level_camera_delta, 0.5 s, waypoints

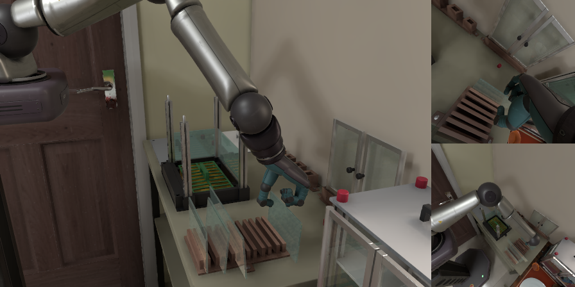R 133 412 695, -16 99 -5, 94 17 29, 17, tips 17 24 106, 17 68 107, 6 44 74, -10 40 66, -21 39 60. Base. Camera 506, 0 35 94, 100 1 0

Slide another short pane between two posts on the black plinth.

R495502499500500501502t500500500i499503502m500499500r500500500l500500500 B501500500
